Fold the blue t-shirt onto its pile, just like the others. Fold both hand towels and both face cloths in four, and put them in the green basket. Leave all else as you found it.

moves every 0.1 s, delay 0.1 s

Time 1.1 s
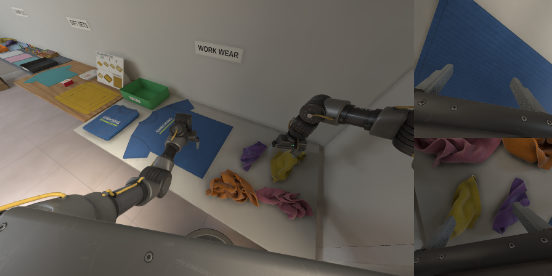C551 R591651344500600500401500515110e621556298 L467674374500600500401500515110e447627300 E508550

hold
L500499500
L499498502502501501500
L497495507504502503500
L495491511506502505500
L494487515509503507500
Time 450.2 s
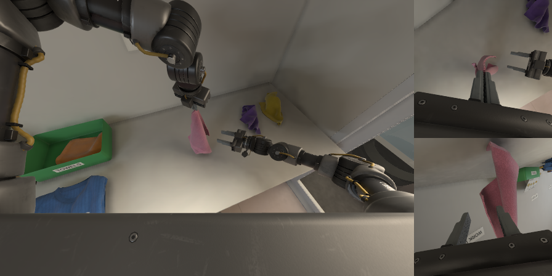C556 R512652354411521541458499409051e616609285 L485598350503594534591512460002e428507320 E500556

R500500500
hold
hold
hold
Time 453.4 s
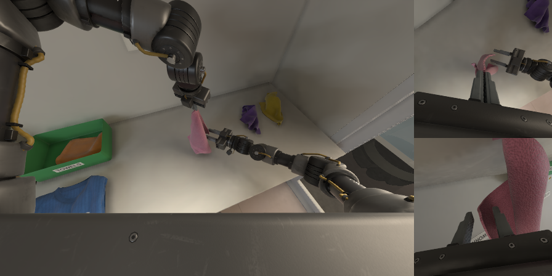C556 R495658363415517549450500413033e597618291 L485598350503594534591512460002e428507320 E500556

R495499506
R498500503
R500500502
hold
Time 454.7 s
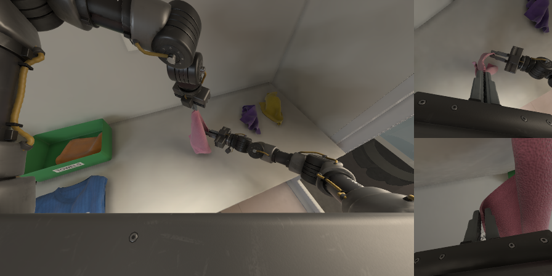C556 R494658365414517549450500413009e596617292 L485598350503594534591512460002e428507320 E500556

R500500500500500500495
R500500500500500500495
R500500500500500500495
hold
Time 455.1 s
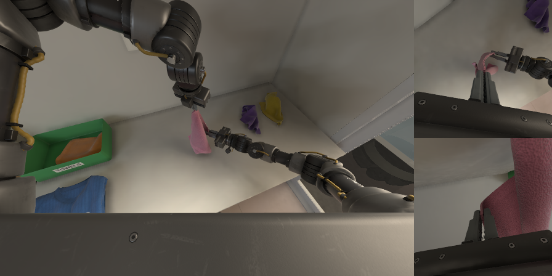C556 R494658365414517549450500413003e596617292 L485598350503594534591512460002e428507320 E500556

hold
hold
hold
hold
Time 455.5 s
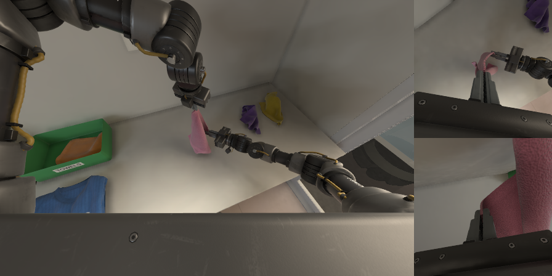C556 R494658365415517549450500413003e596617292 L485598350503594534591512460002e428507320 E500556

hold
hold
hold
hold
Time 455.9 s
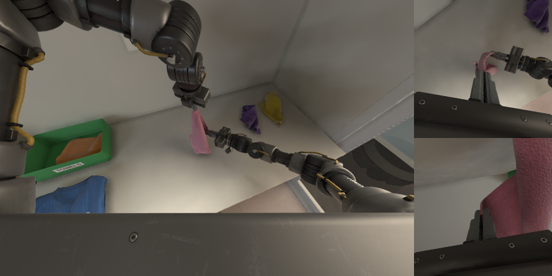C556 R494658365414517549450500413003e596617292 L485598350503594534591512460002e428507320 E500556

hold
hold
hold
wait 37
R502496498499499497500 L496500500500503500500
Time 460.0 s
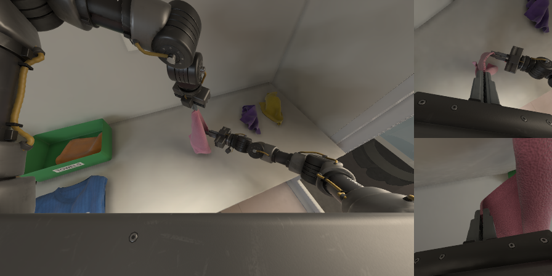C556 R494658365414517549450500413003e596617292 L485598350503594534591512460002e428507320 E500556

R506493495497497494500 L490500500500506499500
R509489492495496491500 L483500500500511498500
R510486490494495489500 L479500499499514498500
R509483489494494487500 L476499499499515498500
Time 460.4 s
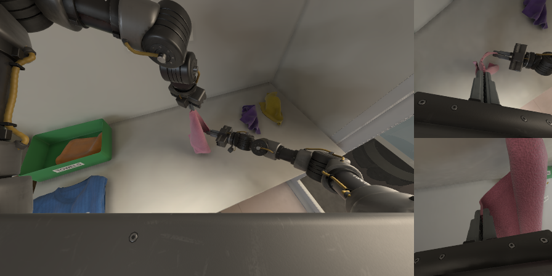C556 R497654363415528544454500411003e603610295 L480598350508594534586511449002e416508319 E500556

R507483489494493486500 L476499499499516498500
R504483489494493486500e509466521 L476501499500516498500
R503482491494493486500e505465523 L475502499500515498500
R501482491495493486500e500466523 L475503499500514498500
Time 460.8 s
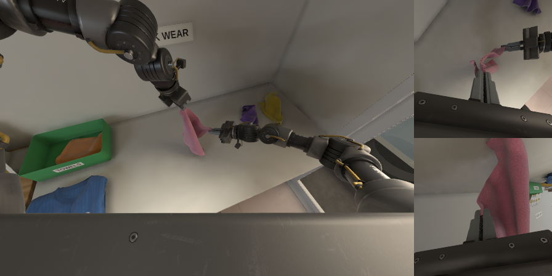C556 R500647358419547534462500408003e608597303 L470598350518594530572508431002e399511316 E500556

R499481491495493486500 L474504498499514498500
R498481491495493486500 L475504497499515498500e466508487
R498480491495493486500 L475505497500515498500
R499480491495494486500 L477505496500514498500
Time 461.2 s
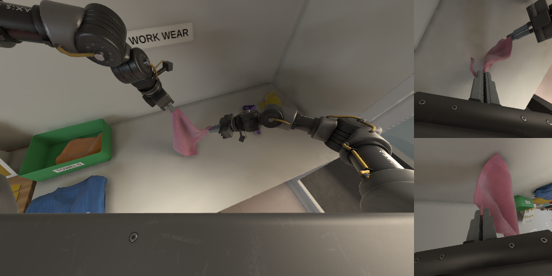C556 R500640355427565523471501404003e605583312 L459600349526593525557506418002e385515311 E500556

R498480490496494485500 L478506494500514498500
R497479490496494485500 L478505494500513498500
R496478490497493485500 L478506493499512498500
R495477490497493485500 L479507493499512499500
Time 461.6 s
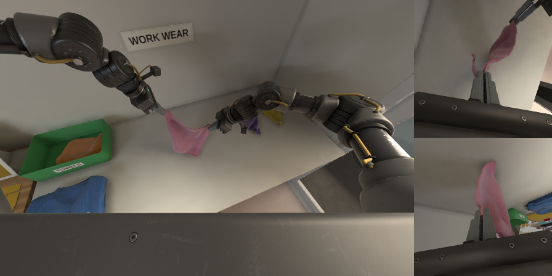C556 R499631351441580513479500402003e596569321 L450602347533592519540505409002e373520305 E500556

R495477489497493485500 L480508493499512499500
R495477489497494485500 L480508493499512498500
R494479489498494486500 L481508493499512498500
R493479488498494485500e462458510 L482508493499512499500
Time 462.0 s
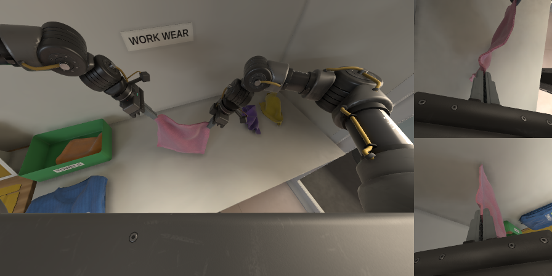C556 R497622347458591505488500401003e583554327 L441605344538592512524503403002e366525300 E500556

R494481486498494485500e461453506 L483508492499512499500
R495482485499494485500e460453502 L485508490499511499500
R495484485499495485500e461459499 L487509488499510499500
R496486487499496488500e466467497 L491507489499508499500
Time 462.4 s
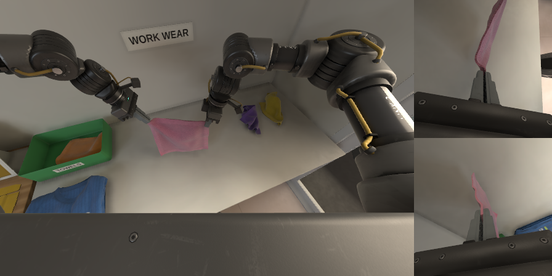C556 R495614341479598501496500400003e566535329 L435609340541591504507501400002e362527296 E500556

R497491490499497491500e475476496 L494505491499506499500
R499496495500498495500e486486497 L498503496
L500501499500502500500
hold
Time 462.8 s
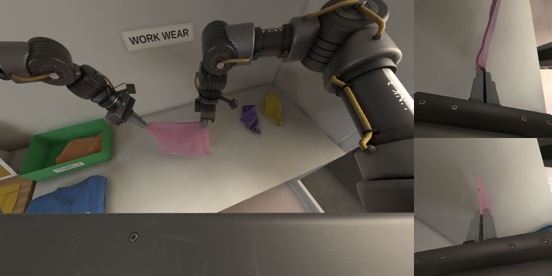C556 R494611338490599500500500400003e560529328 L432611338542591500500500400002e361528295 E500556

hold
hold
hold
hold
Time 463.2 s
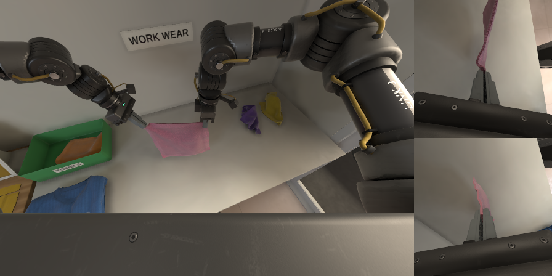C556 R494611338490599500500500400003e559529328 L432611338542591500500500400002e360528295 E500556

hold
hold
hold
hold
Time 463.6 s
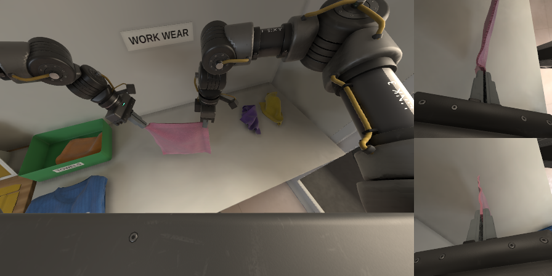C556 R494611338490599500500500400003e559529328 L432611338542591500500500400002e360528295 E500556

hold
hold
hold
hold
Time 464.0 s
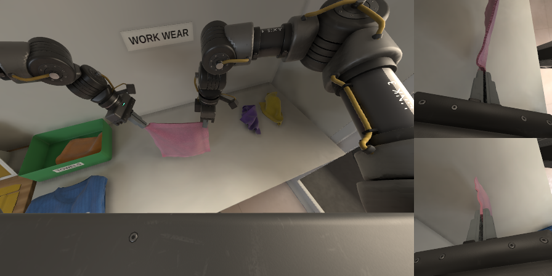C556 R494611338490599500500500400003e560529328 L432611338542591500500500400002e361528295 E500556

hold
hold
hold
hold
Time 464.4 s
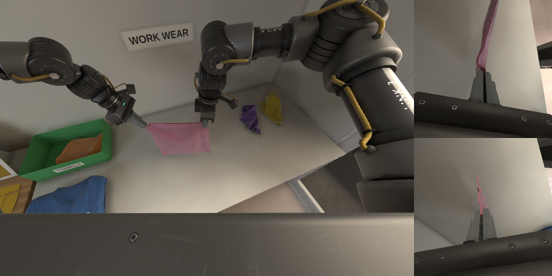C556 R494611338490599500500500400003e559529328 L432611338542591500500500400002e360528295 E500556

hold
hold
hold
hold
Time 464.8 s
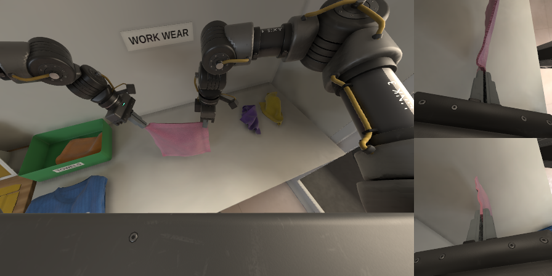C556 R494611338490599500500500400003e559529328 L432611338542591500500500400002e360528295 E500556

hold
hold
hold
hold
